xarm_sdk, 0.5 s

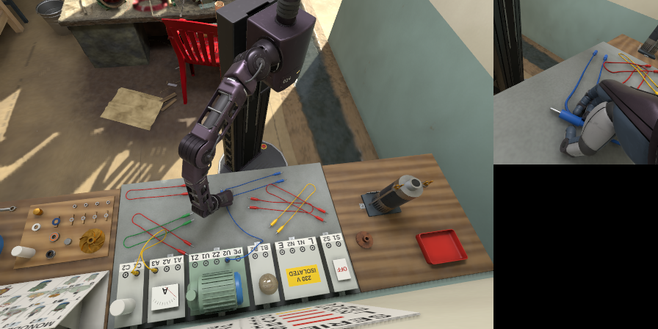R 175 -405 -1, -34 15 -93, 41 91 0, 11, tips 14 18 91, 15 48 92, 5 36 62, -8 34 55, -18 33 50. Base. Camera 488 -614 1026, -31 34 -89, 69 72 3
arm.set_servo_cartesian([174.8, -404.9, -1.4, 179.8, -21.7, 155.8])
arm.set_gripper_position(120)
arm.move_thumb(13.7, 18.4, 90.6)
arm.move_index(15.2, 48.3, 92.2)
arm.move_middle(5.3, 36.3, 62.0)
arm.move_ring(-7.9, 33.7, 55.1)
arm.move_little(-18.1, 33.1, 49.7)
base.move(0.0, 0.0, 0.0)

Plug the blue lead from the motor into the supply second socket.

arm.set_servo_cartesian([175.2, -404.9, -4.2, 179.9, -21.7, 155.6])
arm.set_gripper_position(82)
arm.move_thumb(13.8, 18.6, 90.6)
arm.move_index(16.6, 40.4, 91.1)
arm.move_middle(5.3, 36.3, 62.2)
arm.move_ring(-8.0, 33.4, 54.9)
arm.move_little(-18.0, 33.1, 49.8)
base.move(-0.1, -0.1, 0.0)
